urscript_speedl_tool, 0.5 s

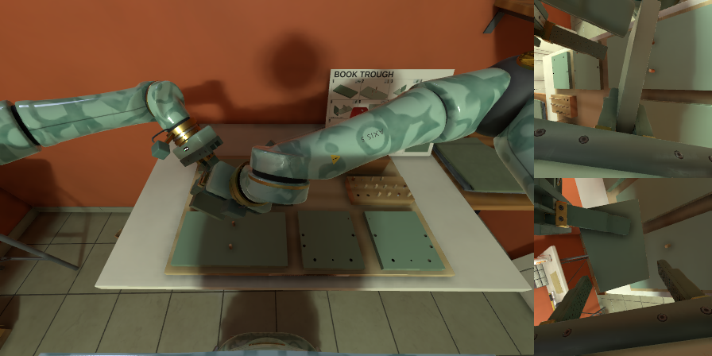R -99 350 237, -56 76 33, 80 60 -4, 93. L -105 375 307, 53 77 -36, -73 63 25, 15. Base. Head 0 50. Camera 554, 0 77 64, 100 0 0

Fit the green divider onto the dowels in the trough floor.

speedl(in_tool([0.000, -0.001, -0.001, 0.00, 0.00, 0.00]), a=5) # right
rq_move(40) # right
speedl(in_tool([0.001, 0.021, 0.029, -0.52, 0.08, -0.45]), a=5) # left
rq_move(255) # left
set_base([0.000, 0.000, 0.000])
set_head([0.00, 0.00])
